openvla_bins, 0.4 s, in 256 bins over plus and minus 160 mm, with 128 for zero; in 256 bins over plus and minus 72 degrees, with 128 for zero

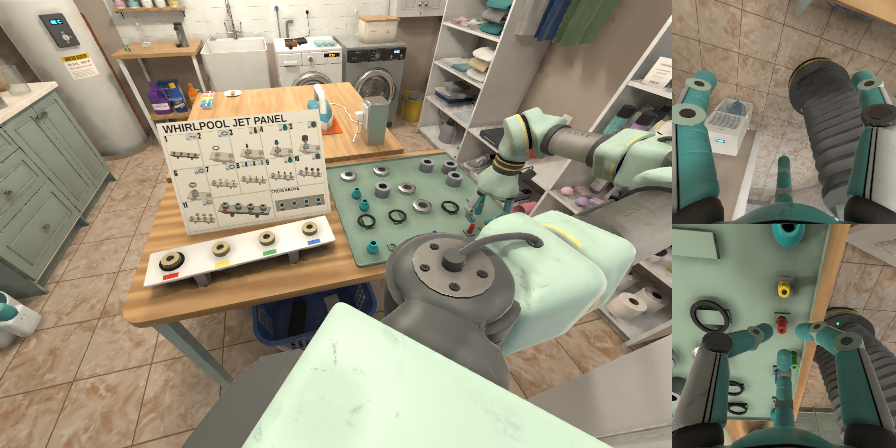R 387 -21 705, 0 70 71, -22 69 -69, 28, tips 0 -22 147, 19 11 147, -19 11 146. L -442 156 264, 0 71 71, 51 -61 61, 142, tips 0 82 147, 71 -41 147, -71 -41 147. Base. Head -59 45. Camera 559, 0 -71 -71

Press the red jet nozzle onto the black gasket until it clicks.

126 141 142 128 128 128 48 128 130 128 127 127 128 129 127 128 128 128 128 128 128 128 255 128 128 128 128 128 128 128 128 128 128 128 128 128 128
